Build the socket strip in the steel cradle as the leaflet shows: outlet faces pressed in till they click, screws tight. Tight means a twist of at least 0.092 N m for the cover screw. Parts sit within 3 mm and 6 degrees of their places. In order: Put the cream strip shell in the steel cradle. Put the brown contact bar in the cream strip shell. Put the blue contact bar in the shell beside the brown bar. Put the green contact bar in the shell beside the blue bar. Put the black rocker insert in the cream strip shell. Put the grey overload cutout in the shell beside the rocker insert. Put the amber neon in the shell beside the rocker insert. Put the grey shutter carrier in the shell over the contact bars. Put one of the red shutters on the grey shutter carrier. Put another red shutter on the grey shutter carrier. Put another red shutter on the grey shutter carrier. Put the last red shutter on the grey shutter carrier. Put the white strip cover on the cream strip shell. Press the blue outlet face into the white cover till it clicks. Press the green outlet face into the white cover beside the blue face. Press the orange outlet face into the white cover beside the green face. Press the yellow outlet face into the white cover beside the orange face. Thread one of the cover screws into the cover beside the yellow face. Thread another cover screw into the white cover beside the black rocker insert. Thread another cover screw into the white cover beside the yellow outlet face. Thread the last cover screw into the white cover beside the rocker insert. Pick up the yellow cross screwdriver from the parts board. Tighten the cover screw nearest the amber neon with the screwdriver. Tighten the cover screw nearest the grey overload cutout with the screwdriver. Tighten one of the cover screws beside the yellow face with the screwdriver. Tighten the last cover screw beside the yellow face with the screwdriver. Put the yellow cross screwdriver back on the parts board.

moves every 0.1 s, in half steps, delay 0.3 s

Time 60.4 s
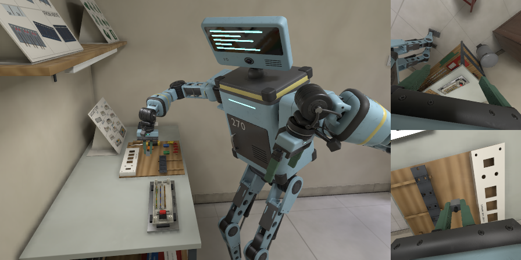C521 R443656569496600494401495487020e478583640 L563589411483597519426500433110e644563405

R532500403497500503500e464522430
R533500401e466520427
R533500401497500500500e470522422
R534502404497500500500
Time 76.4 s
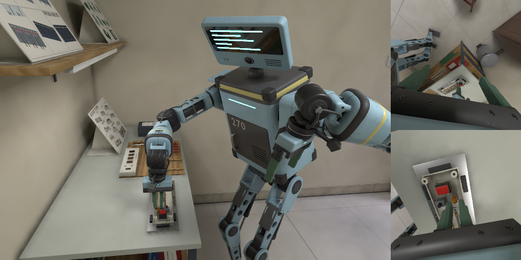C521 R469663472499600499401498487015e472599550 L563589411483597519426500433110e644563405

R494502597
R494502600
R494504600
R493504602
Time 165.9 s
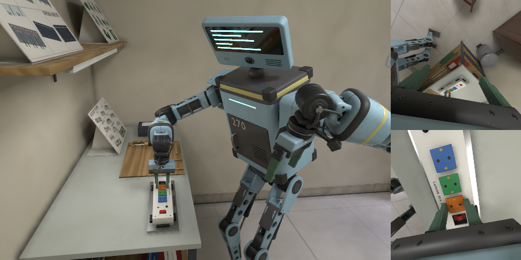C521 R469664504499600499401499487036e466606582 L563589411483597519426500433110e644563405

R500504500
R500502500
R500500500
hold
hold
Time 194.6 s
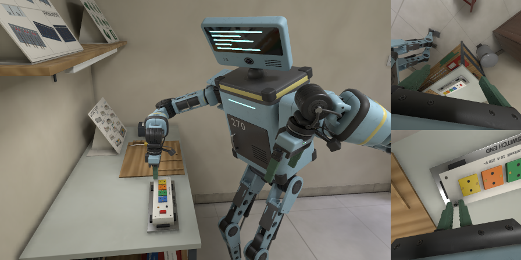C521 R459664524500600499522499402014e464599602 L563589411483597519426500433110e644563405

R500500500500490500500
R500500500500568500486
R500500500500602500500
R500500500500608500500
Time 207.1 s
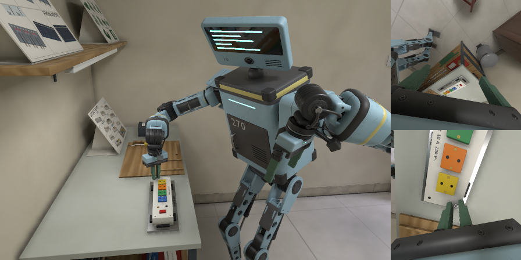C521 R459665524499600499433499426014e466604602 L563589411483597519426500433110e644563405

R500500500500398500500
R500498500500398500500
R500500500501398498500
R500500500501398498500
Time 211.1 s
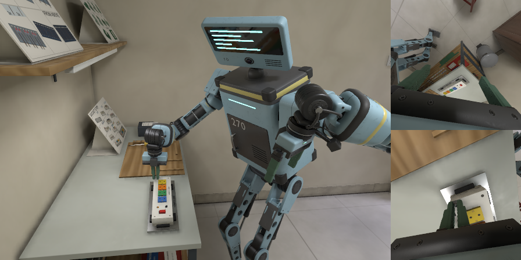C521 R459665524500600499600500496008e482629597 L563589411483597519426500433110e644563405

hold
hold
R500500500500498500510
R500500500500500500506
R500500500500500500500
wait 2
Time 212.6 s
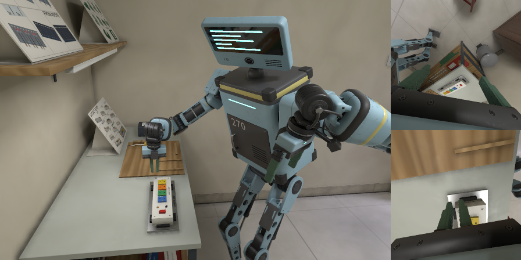C521 R455660538499600499594501535014e479622611 L563589411483597519426500433110e644563405

R473502601500414500500
R473500601503414500500
R473500601503414500500
R473502601500414500500
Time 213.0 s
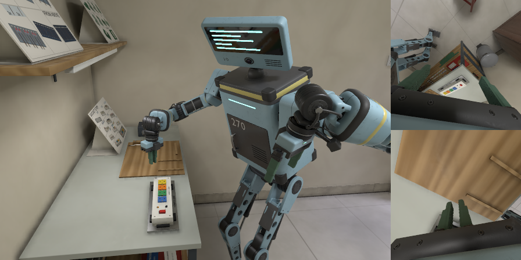C521 R449660560499600498553502585014e482608632 L563589411483597519426500433110e644563405

R473502601500414500500
R473500601500414500500
R474500600500414500500
R475502598501416498500
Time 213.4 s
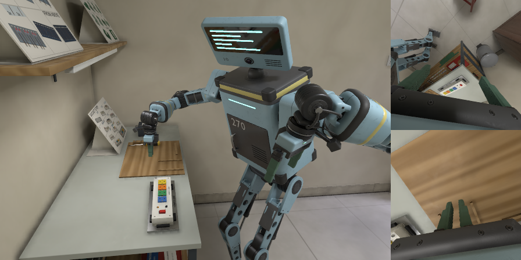C521 R443661583499600499490501599014e487592647 L563589411483597519426500433110e644563405

R475502595501418498500
R474500592500420500500
R474500592500422500500
R476502591500424500500
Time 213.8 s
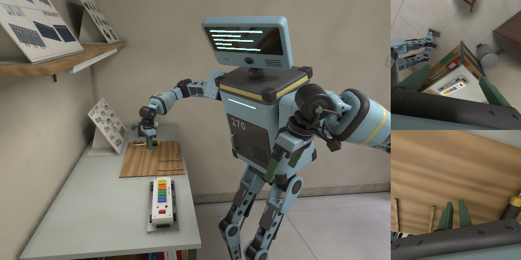C521 R437661605500600499432500574014e491578653 L563589411483597519426500433110e644563405

R475502588500424500500
R477500586500424500500
R477502586500426500500
R477502586500426500500
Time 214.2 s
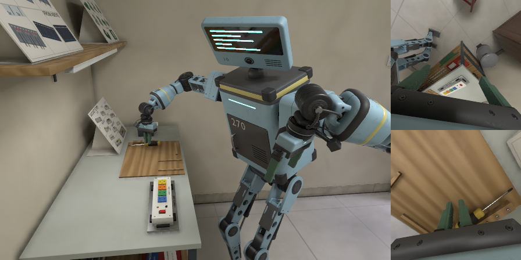C521 R431661626499600499403499524014e493570655 L563589411483597519426500433110e644563405

R478502585500428500500
R482502567500440500500
R488500547500458500500
R493500525500476500500
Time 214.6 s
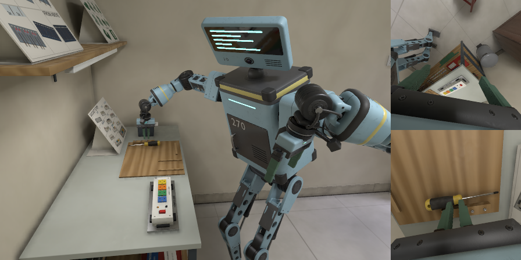C521 R426662645499600499405499469014e493569656 L563589411483597519426500433110e644563405

hold
hold
hold
R500520503
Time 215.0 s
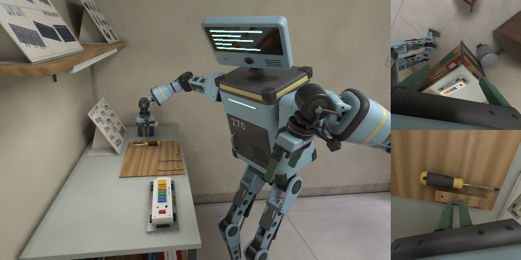C521 R424662652500600499414499450014e493571655 L563589411483597519426500433110e644563405

R500538503
R502542501
R500534500502500501500
R500520500
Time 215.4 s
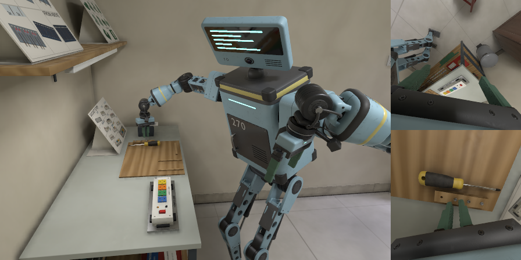C521 R424666652500600499413499450014e493574655 L563589411483597519426500433110e644563405

R500506500
hold
R500502500500500500486
hold
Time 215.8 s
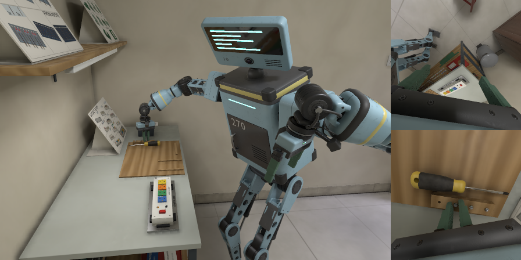C521 R424671652499600499413499450014e492578654 L563589411483597519426500433110e644563405

hold
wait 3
R500494500
R500486500
R500482500
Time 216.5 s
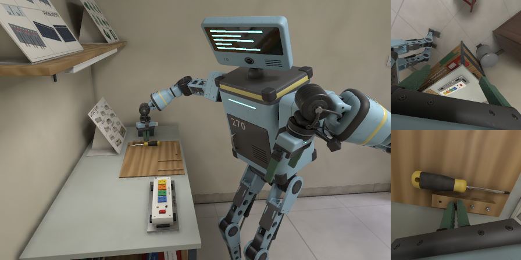C521 R424671652499600500413499450008e492578654 L563589411483597519426500433110e644563405

R501478498
R500470500
R501460496
R507456472500490500500
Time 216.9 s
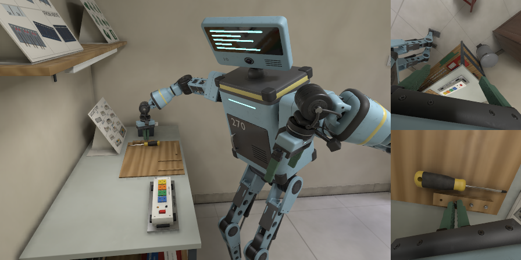C521 R424667652499600500413499450008e493574655 L563589411483597519426500433110e644563405

R517460444500480500500
R523476421500472500500
R527492409498468499500
R529502403498466499500
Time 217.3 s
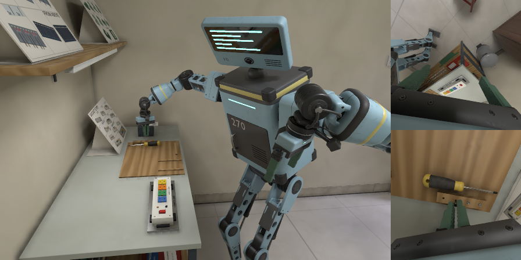C521 R426658646499600500417499444008e494566656 L563589411483597519426500433110e644563405

R528504402500466500500
R528504402500464500500
R528502402500464500500
R528500402500466500500
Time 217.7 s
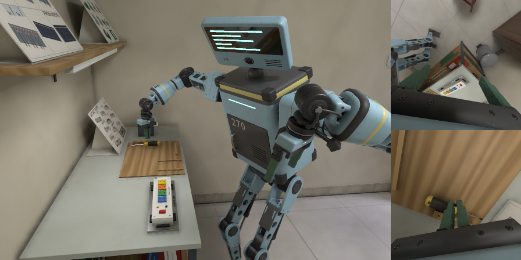C521 R432657624499600499435499424008e494566656 L563589411483597519426500433110e644563405

R528502402500466500500
R528502402500466500500
R528502404500466500500e479568472
R526502403500466500500e475566464
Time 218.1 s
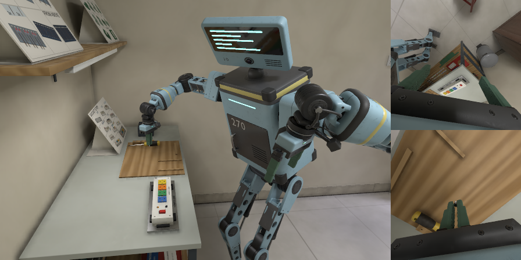C521 R439658602499600499457499410008e491576654 L563589411483597519426500433110e644563405

R528502402500464500500
R529504403500464500500
R529504403500466500500
R528502402500466500500
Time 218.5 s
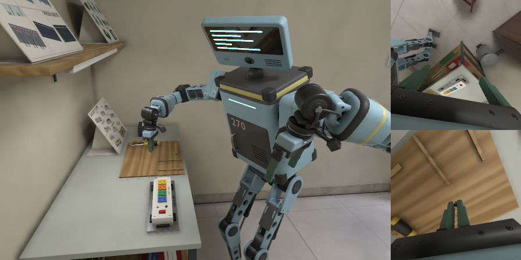C521 R445658580499600499483499401008e486592646 L563589411483597519426500433110e644563405

R528502402500466500500
R529502400500466500500
R529502400498466499500
R528502402498466499500
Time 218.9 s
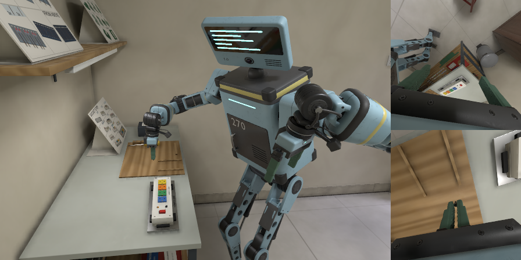C521 R451658558499600499510499401008e480606632 L563589411484597519426500433110e644563405

R528502402500466500500
R528502402500464500500
R528502402500464500500
R528502402500466500500
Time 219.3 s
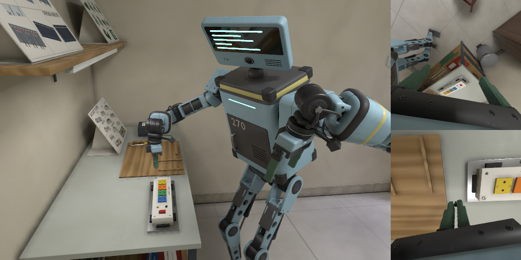C521 R458658536499600499536499407008e474614612 L563589411484597519426500433110e644563405

R529502400499466502500
R528502402499466502500e489490409
R528500402500466500500
R528500402498466499500
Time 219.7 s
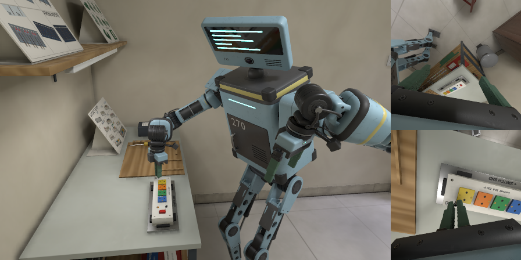C521 R464659514499600499560500420008e472616591 L563589411484597519426500433110e644563405

R529502400498464499500
R528502402499464502500
R528500402499466502500
R528500402499466502500
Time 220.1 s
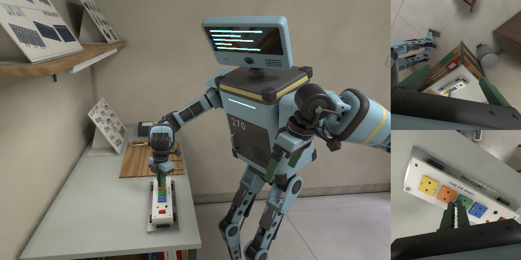C521 R471659492500600499579500439008e471613570 L563589411484597519426500433110e644563405

R529500400499466502500e538480405
R528502407500468500500e543480409
R525502415498470499500e544476417
R517500437497478500500
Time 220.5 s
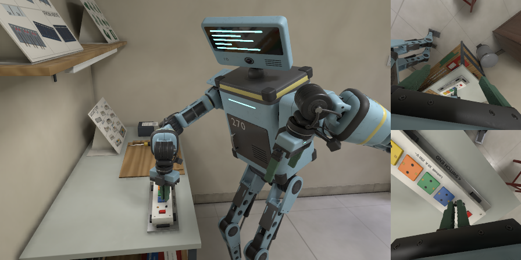C521 R477659470499600499593501462008e478609548 L563589411484597519426500433110e644563405

R511498458499486502500
R505502481500492500500
R502500494
hold
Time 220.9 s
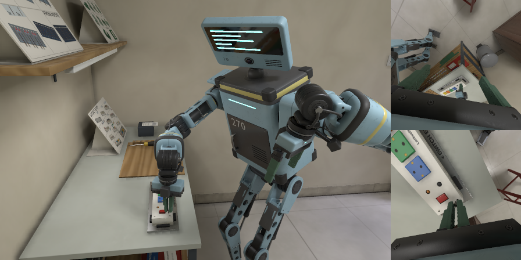C521 R481659456499600499598501479008e486604534 L563589411483597519426500433110e644563405

hold
R501506508500502500500
R502512514
R498512512
R497508503
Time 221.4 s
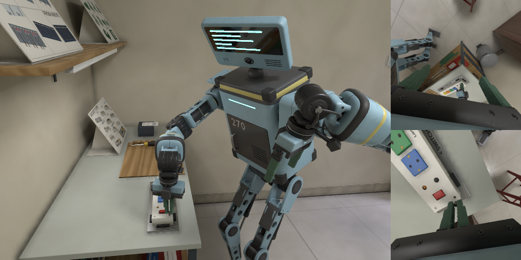C521 R481659455499600498598501480008e486604534 L563589411483597519426500433110e644563405

R500506500501500498500
R503506500
hold
R504506501
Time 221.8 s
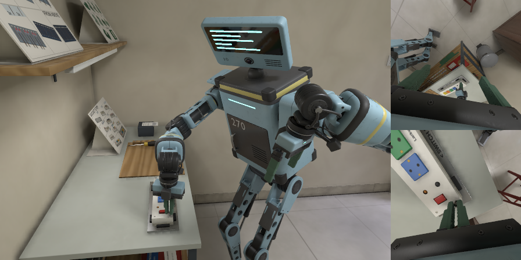C521 R481661457499600499598501480008e486605535 L563589411483597519426500433110e644563405

R507506501
R504506501
R500502500
hold
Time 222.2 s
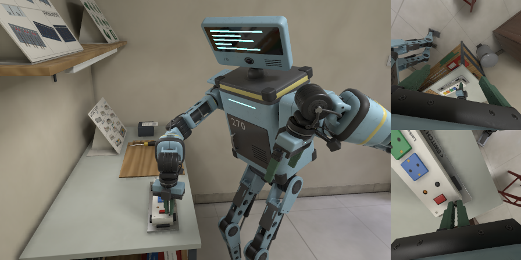C521 R482662457499600499598500480008e486605535 L563589411483597519426500433110e644563405

R500502500
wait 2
R500502500500546500500
R500502500500594500500
R502504501500608500500e513520500
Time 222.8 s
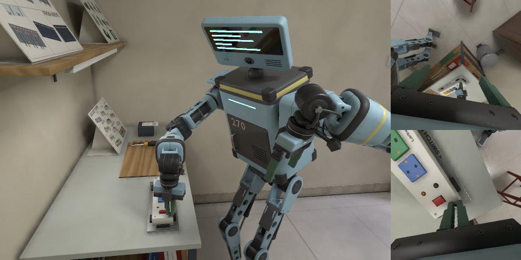C521 R482662457499600499598500480008e486605535 L563589411483597519426500433110e644563405

R502504501500608500500
R501504498500610500500
R501504498500610500500e515518497
R498504499500610500500
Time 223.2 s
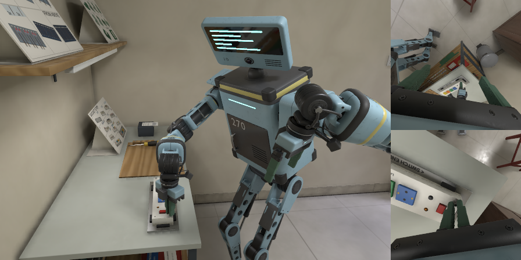C521 R482662457499600499557500418008e488609535 L563589411483597519426500433110e644563405

R498504499500610500500
R498504499500610500500e518520499
R498504499498610499500
R500504500499610502500
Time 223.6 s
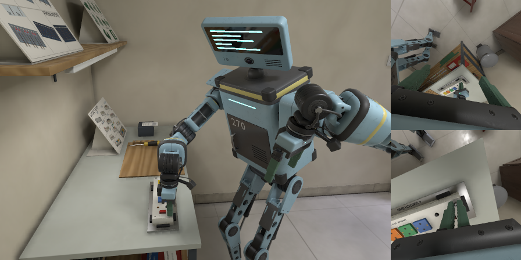C521 R482662457499600499477499403008e491612535 L563589411483597519426500433110e644563405

R499504502499608502500
R500504500500606500500e524518496
R500504500500602500500e517510495
R500504500500600500500
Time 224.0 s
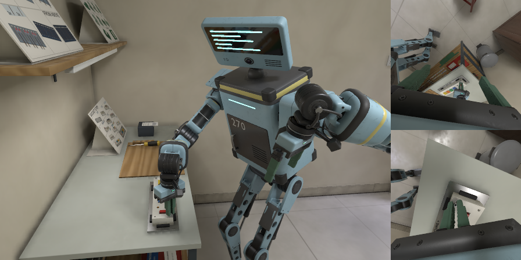C521 R482662457499600499413498451008e494616534 L563589411483597519426500433110e644563405

R500504500500600500500e503502500
R500504500500600500500
R500504500500600500500e500500500
R500504500500600500500e493496502
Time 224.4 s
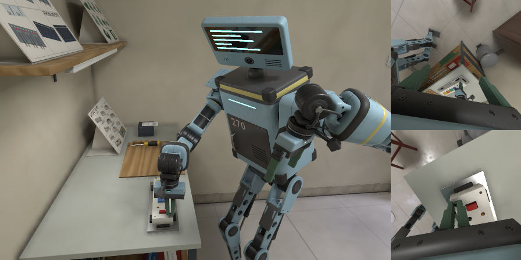C521 R482662457499600499403499525008e497617534 L563589411483597519426500433110e644563405

R500504500500600500500
R500504500500600500500e500500500
R498504499500600500500
R498504499500600500500e498500499
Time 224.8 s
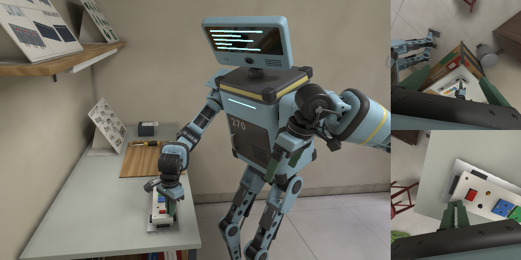C521 R482663457499600499447500585008e497617534 L563589411483597519426500433110e644563405

R498504499500600500500e494498501
R498504499500600500500
R498504499500600500500e499500502
R500504500500600500500
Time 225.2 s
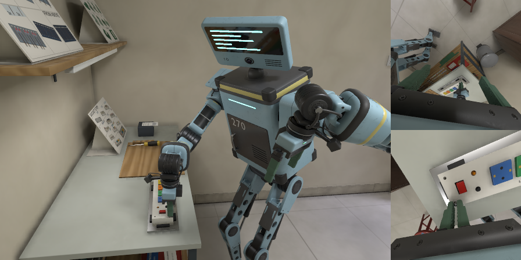C521 R482663457499600499520501598008e496617534 L563589411483597519426500433110e644563405

R500504500500602500500
R500504500500606500500
R499504502498580499500
R500504500498536499500
